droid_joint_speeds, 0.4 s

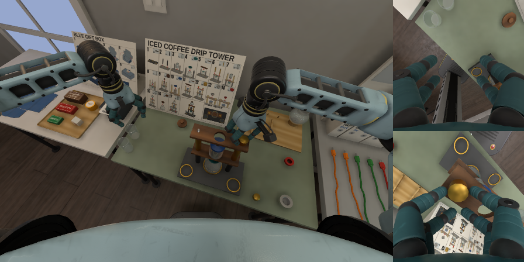R joints 74 49 -76 126 -98 98 141, 375 -142 1067, 0 0 -100, -40 92 0, 32, tips 19 -24 130, 19 24 131, -19 11 127, -19 -11 127. L joints 89 57 -94 107 -92 86 -10, 463 239 1052, 0 0 -100, 50 -87 0, 62, tips 19 39 131, 19 -39 131, -19 -39 131, -19 39 131. Torso joints 811. Base. Head 0 58. Camera 123 1 1497, 53 0 -85, 0 -100 0

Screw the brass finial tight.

[0.10, -0.01, -0.12, 0.11, 0.05, -0.06, -2.08, 0.68, 0.000, 0.000, 0.003, 0.000, 0.000, 0.000, 0.000, 0.017, 0.005, 0.000, -0.015, 0.005, 0.00, 0.00, 0.00, 0.00, 0.00, 0.00, 0.00, 0.44, 0.000, 0.000, 0.000, 0.000, 0.000, 0.000, 0.000, 0.000, 0.000, 0.000, 0.000, 0.000, -0.001, 0.000, 0.000, 0.000, 0.00, 0.00]
